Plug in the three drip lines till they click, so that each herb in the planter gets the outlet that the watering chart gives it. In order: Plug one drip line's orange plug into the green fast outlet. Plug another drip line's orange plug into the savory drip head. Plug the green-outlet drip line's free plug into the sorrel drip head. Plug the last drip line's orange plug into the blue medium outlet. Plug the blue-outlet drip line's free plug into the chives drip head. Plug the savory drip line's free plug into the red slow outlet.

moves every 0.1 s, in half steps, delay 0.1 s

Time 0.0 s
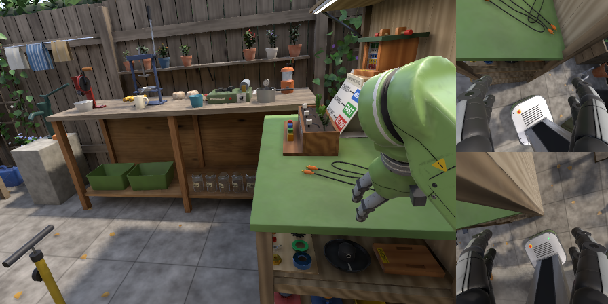C523 R652568344488595527592521466126t518426647i518574647m482574647r482426647e661547261 L569567342542579545590471468126t518574647i518426647m482426647r482574647e571558255

hold
B500501500
B500504499
B500508497
B500512496
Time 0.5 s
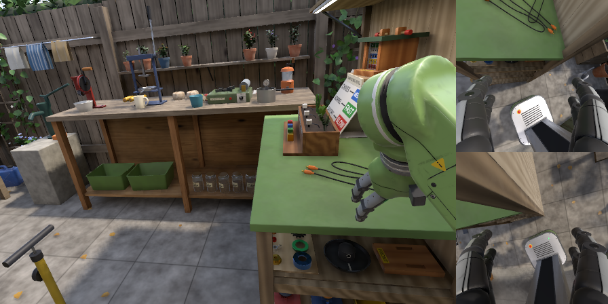C523 R651568344488595528591521465126t518426647i518574647m482574647r482426647e660547261 L568567342542579545590471467126t518574647i518426647m482426647r482574647e570558255

B500515495
B500519494
B500523492
B500527491
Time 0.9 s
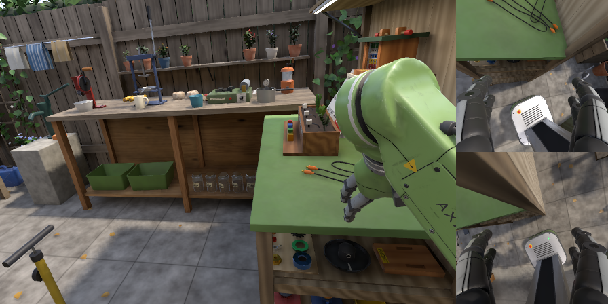C523 R645568343489595528591521464126t518426647i518574647m482574647r482426647e652547259 L561567342542579544589471466126t518574647i518426647m482426647r482574647e562558255

B500531490
B500534489
B500537488
B500540487
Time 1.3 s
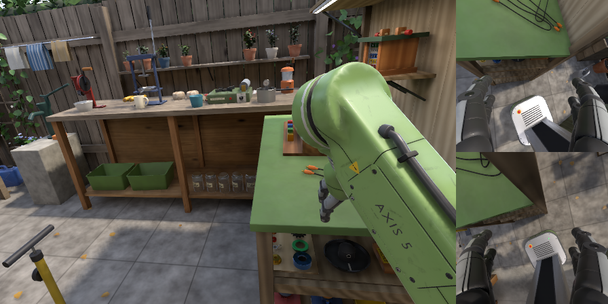C523 R633568341490595528590521461126t518426647i518574647m482574647r482426647e638547257 L550567342544579543588471463126t518574647i518426647m482426647r482574647e547558255

L498500500 B500544485
B501547484
B501550484
B500552483
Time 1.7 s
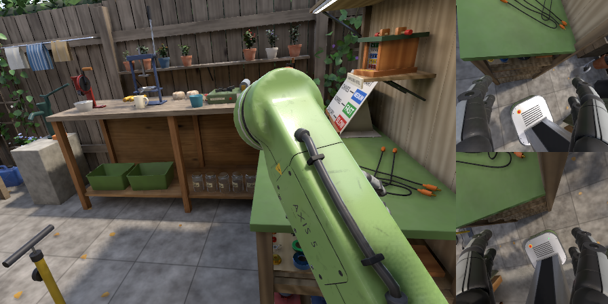C523 R617568338491595529588521457126t518426647i518574647m482574647r482426647e618548255 L534567344546579540587471459126t518574647i518426647m482426647r482574647e527558257

B500555482
B501557481
B501559480
B501561480
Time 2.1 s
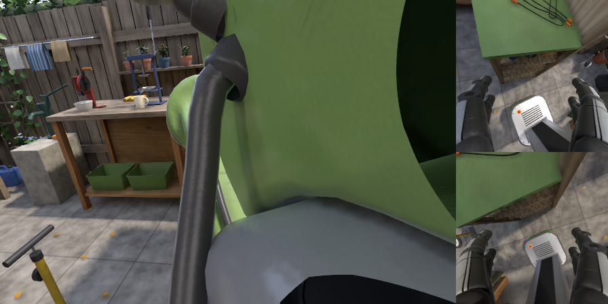C523 R595568336493595529585521451126t518426647i518574647m482574647r482426647e593548253 L512567347548579537584471453126t518574647i518426647m482426647r482574647e503558260

B501563479
B501565479
B500567478
B500567478
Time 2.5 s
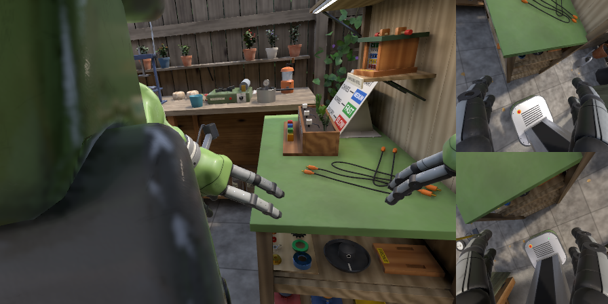C523 R574568335495595529582521446126t518426647i518574647m482574647r482426647e565548252 L492567351550579535581471449126t518574647i518426647m482426647r482574647e476558266

B501568477
B501569477
B501570477
B501570477
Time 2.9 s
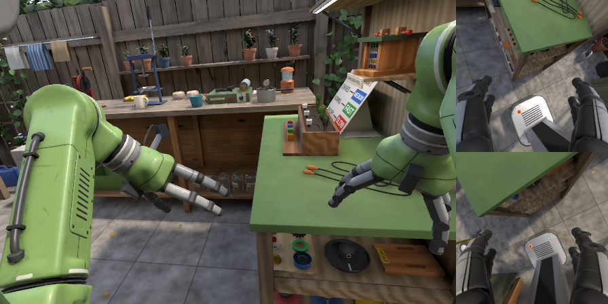C523 R550568336497595530578521441126t518426647i518574647m482574647r482426647e535548253 L469567357553579531577471443126t518574647i518426647m482426647r482574647e447558273

B501570477
B501570477
B501570477
B501570477
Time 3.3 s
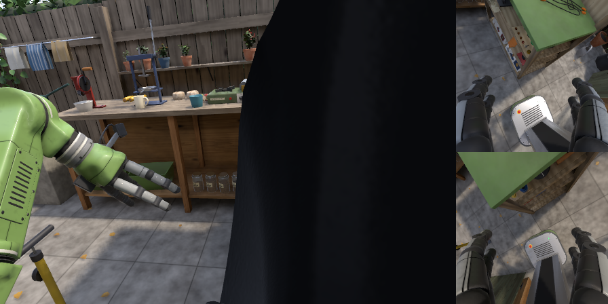C523 R522568339499595530573521435126t518426647i518574647m482574647r482426647e505548257 L443567366555579527572471437126t518574647i518426647m482426647r482574647e418558283

B501569477
B501568477
B501567478
B501565478
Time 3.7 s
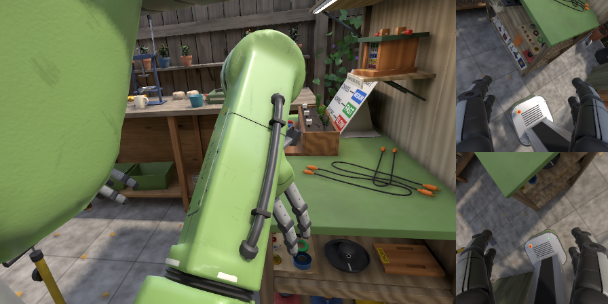C523 R501568342501595530569521431126t518426647i518574647m482574647r482426647e475548263 L424567374556579524569471433126t518574647i518426647m482426647r482574647e391558294

B501563479
B501562479
B501560480
B500558481
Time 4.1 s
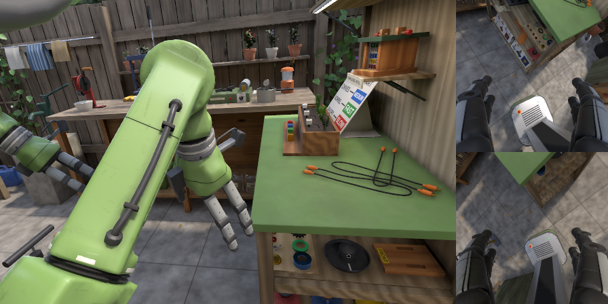C523 R478568348503595530564521426126t518426647i518574647m482574647r482426647e449548270 L403567385558579520564471429126t518574647i518426647m482426647r482574647e367558307

B500556482
B501553483
B501550484
B500547484
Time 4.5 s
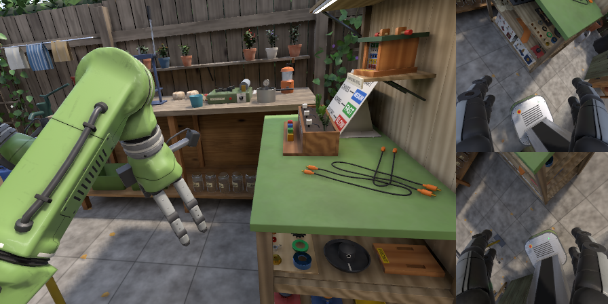C523 R460568354505595529560521423126t518426647i518574647m482574647r482426647e427548277 L387567395559579516560471426126t518574647i518426647m482426647r482574647e346558318

B500544485
B500542486
B500539487
B500535488
